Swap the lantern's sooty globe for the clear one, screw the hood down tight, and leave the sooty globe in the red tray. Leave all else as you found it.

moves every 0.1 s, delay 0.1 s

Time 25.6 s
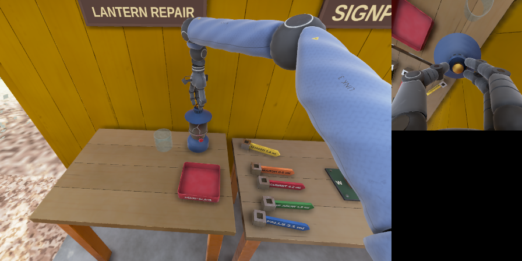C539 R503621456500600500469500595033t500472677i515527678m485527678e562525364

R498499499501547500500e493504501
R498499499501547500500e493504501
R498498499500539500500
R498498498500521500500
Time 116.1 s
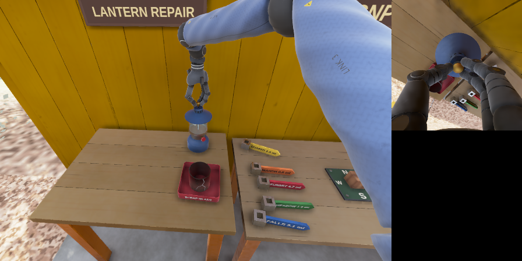C539 R502619456500600500585500553014t500481676i515518677m485517677e554505358

R499499499
hold
hold
hold
hold
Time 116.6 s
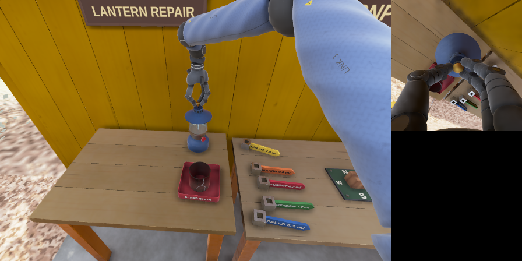C539 R502619456500600500585500553014t500481676i515518678m485517678e554505358

R500498499
R500498499501500500500
R499500499
R499502499
R499504499
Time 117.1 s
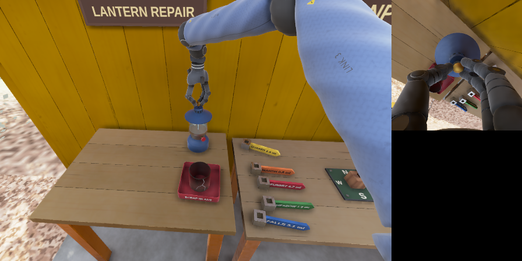C539 R502619456500600501585500553014t500481676i515518678m485517678e555505358

R499504499
R499504499
R499503498
R499498498
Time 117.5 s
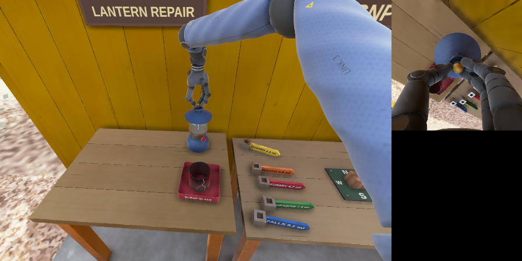C539 R502621456500600501585500553014t500481676i515518678m485517678e555506358

R499498499
hold
hold
hold
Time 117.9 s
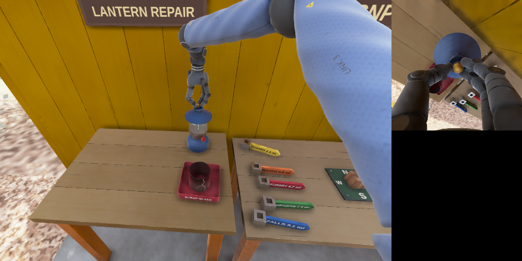C539 R502621456500600501585500553014t500481676i515518678m485517678e555506358

hold
R498499499500505500500
R498500499499512500500
R498500499499522500500
R498501499500531500500
